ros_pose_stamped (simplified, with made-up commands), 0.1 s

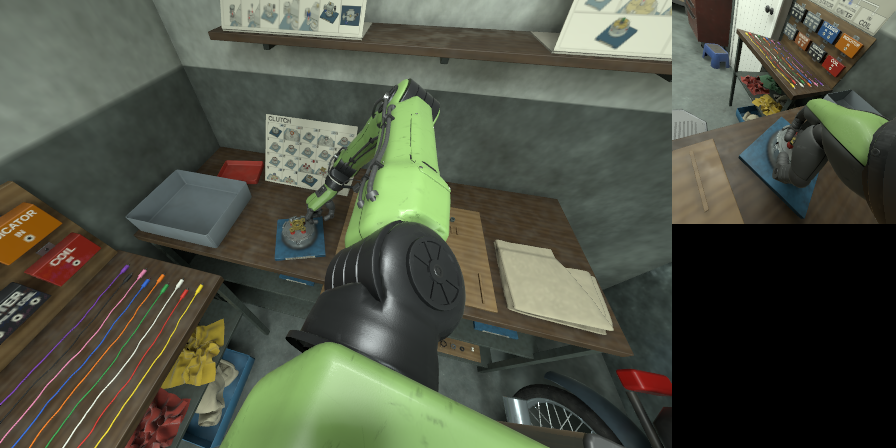R 325 -494 137, -7 11 -99, 69 72 3, 10, tips 17 29 106, 18 65 108, 6 44 74, -10 40 66. Base. Head -66 52. Camera 78 -69 752, 25 -56 -79, -91 -41 0
pose: {position: {x: 0.3253, y: -0.4940, z: 0.1370}, orientation: {x: -0.373, y: -0.925, z: -0.040, w: 0.054}}
gripper: {position: 0.0098}
thumb: {thumb_x: 0.0169, thumb_y: 0.0294, thumb_z: 0.1064}
index: {index_x: 0.0177, index_y: 0.0645, index_z: 0.1078}
middle: {middle_x: 0.0065, middle_y: 0.0438, middle_z: 0.0742}
ring: {ring_x: -0.0098, ring_y: 0.0403, ring_z: 0.0657}
base: {forward: 0.0000, left: 0.0000, turn_left: 0.000}
head: {pan: -1.153, tilt: 0.909}

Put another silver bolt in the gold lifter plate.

pose: {position: {x: 0.3244, y: -0.4977, z: 0.1350}, orientation: {x: -0.381, y: -0.922, z: -0.039, w: 0.055}}
gripper: {position: 0.0102}
thumb: {thumb_x: 0.0174, thumb_y: 0.0284, thumb_z: 0.1064}
index: {index_x: 0.0173, index_y: 0.0648, index_z: 0.1077}
middle: {middle_x: 0.0064, middle_y: 0.0440, middle_z: 0.0743}
ring: {ring_x: -0.0098, ring_y: 0.0403, ring_z: 0.0658}
base: {forward: -0.0001, left: 0.0000, turn_left: 0.000}
